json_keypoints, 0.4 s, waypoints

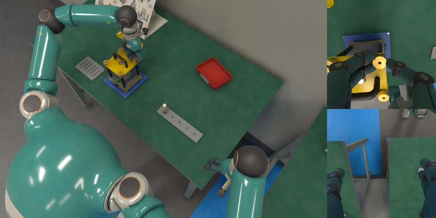R 322 -427 204, 1 1 -100, 0 100 1, 126, tips 0 -75 146, 12 74 147, -12 74 147. L 511 161 152, -1 0 -100, -15 -99 1, 14, tips 0 15 144, 12 -16 146, -12 -16 146. Base. Camera 97 -376 968, 33 31 -89, 65 -76 -2
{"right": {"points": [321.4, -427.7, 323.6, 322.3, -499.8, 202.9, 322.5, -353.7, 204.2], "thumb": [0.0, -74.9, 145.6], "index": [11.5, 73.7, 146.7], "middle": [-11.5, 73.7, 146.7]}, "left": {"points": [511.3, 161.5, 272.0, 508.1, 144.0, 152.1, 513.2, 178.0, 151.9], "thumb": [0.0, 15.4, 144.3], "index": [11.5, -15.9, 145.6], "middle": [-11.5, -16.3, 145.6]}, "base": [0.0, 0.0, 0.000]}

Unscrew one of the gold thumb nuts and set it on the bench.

{"right": {"points": [321.0, -427.9, 323.4, 321.9, -499.9, 202.8, 322.1, -353.8, 204.0], "index": [11.5, 73.6, 146.8]}, "left": {"points": [511.9, 162.2, 271.8, 517.0, 153.1, 151.9, 506.7, 170.2, 151.8], "thumb": [0.0, -0.5, 137.3], "index": [11.5, -3.0, 140.6], "middle": [-11.5, -3.3, 140.6]}}
